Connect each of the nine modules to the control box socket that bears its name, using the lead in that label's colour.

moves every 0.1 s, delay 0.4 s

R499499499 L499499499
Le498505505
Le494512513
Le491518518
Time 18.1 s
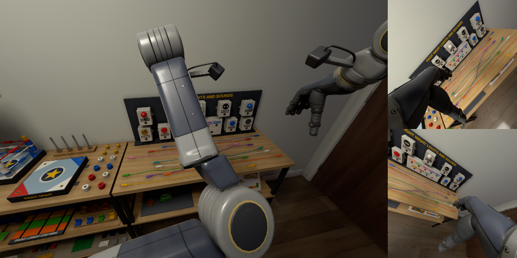C533 R576551336500600500508500600096t515488623i521606624m504606625r487607622l472604602e612560279 L491558348500600500492500400096t515512623i521394624m504394625r487393622l472396602e514561277

Le490517518
L498500499
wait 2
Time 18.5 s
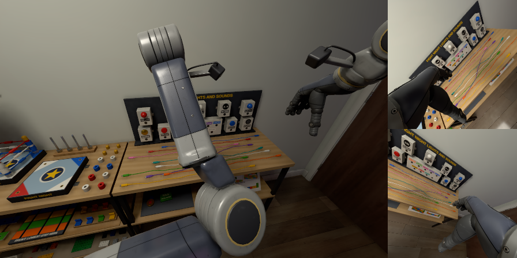C533 R577551336500600500508500600096t515488623i521606624m504606625r487607622l472604602e612560279 L492558348499600500492500400096t515512623i521394624m504394625r487393622l472396602e513563279

B501499500
B505496503
B513489509
B523482515
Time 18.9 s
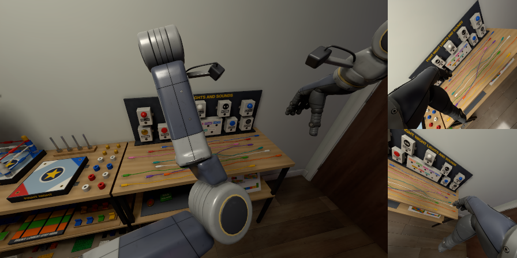C533 R577551336500600500508500600096t515488623i521606624m504606625r487607622l472604602e612560279 L491558348500600500492500400096t515512623i521394624m504394625r487393622l472396602e510567284

B531475519
B538469523
B544465527
B548462530
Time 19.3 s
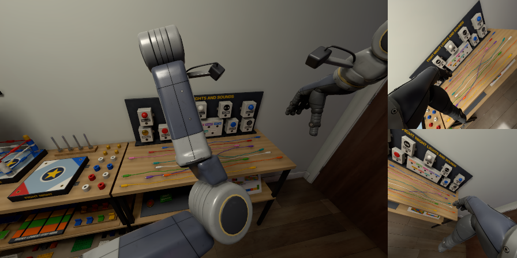C533 R577550337500600500508500600096t515488623i521606624m504606625r487607622l472604602e613560281 L492558348500600500492500400096t515512623i521394624m504394625r487393622l472396602e512567285

R498499498 B550460531
B551459532
B550460531
B548463530
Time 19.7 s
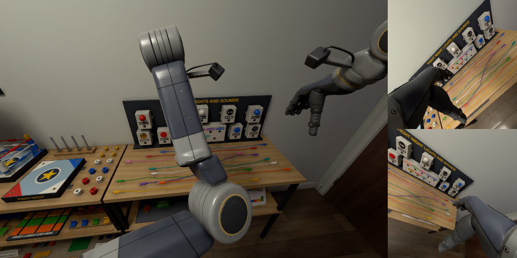C533 R577551336500600500508500600096t515488623i521606624m504606625r487607622l472604602e612560279 L492558348500600500492500400096t515512623i521394624m504394625r487393622l472396602e510567284

B543466527
B538470524
B531475519
B523481514
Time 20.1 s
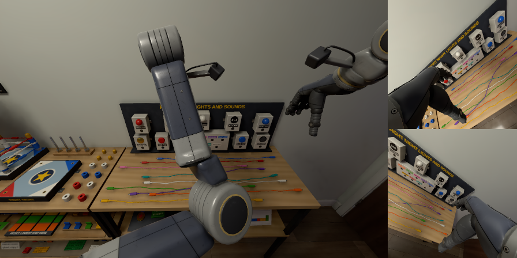C533 R576551336500600500508500600096t515488623i521606624m504606625r487607622l472604602e609560275 L491558348500600500492500400096t515512623i521394624m504394625r487393622l472396602e508567281

B514488509
hold
hold
hold
